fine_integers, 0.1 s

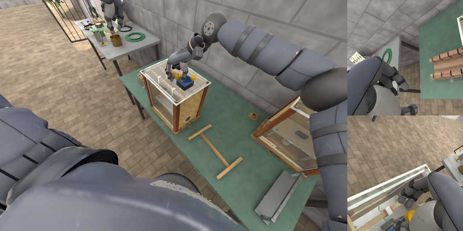R 511 162 1082, 0 0 -100, -1 100 0, 26, tips 15 27 124, 24 67 125, 6 67 125, -10 40 65, -22 39 59. L 549 440 1224, 0 31 -95, -100 0 0, 16, tips 15 -25 124, 16 -68 126, 6 -43 74, -10 -40 66, -21 -39 59. Base. Head 21 56. Camera 116 26 1417, 52 20 -83, 36 -93 0
51102,16193,108239,148,-31402,40,2562,1469,2657,12440,2398,6710,12525,648,6729,12526,-985,4049,6489,-2158,3934,5857,54868,44011,122371,-20452,20493,3273,1566,1517,-2515,12440,1552,-6829,12593,637,-4334,7372,-978,-4004,6621,-2148,-3876,5948,0,0,0,3650,9845

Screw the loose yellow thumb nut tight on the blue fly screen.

52774,14388,108223,129,-31370,27,2570,1539,2601,12426,2395,6715,12523,646,6735,12523,-985,4049,6589,-2135,3939,5871,54885,43954,122383,-20449,20487,3279,1567,1533,-2522,12441,1544,-6804,12587,633,-4338,7341,-983,-4011,6566,-2128,-3873,5952,-3,0,5,3631,9845
